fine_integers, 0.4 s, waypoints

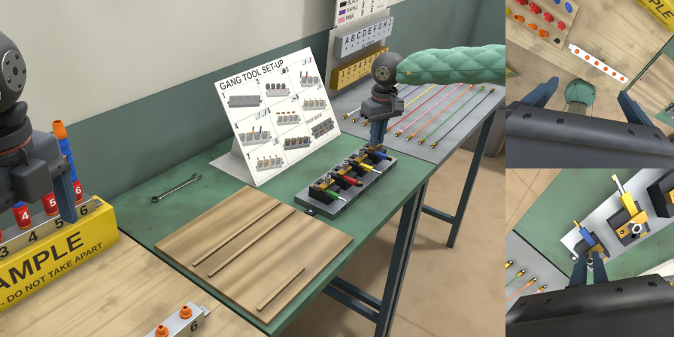R 472 -914 945, 0 0 -100, 68 74 0, 12. L 743 6 1207, 0 0 -100, 0 -100 0, 110. Camera 350 268 1559, 33 -78 -53, -92 -40 0
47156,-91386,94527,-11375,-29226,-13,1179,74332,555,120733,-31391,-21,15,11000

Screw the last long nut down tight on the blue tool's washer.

47164,-91425,94604,-22289,-22050,-32,0,74365,562,120711,-31384,-24,30,11000
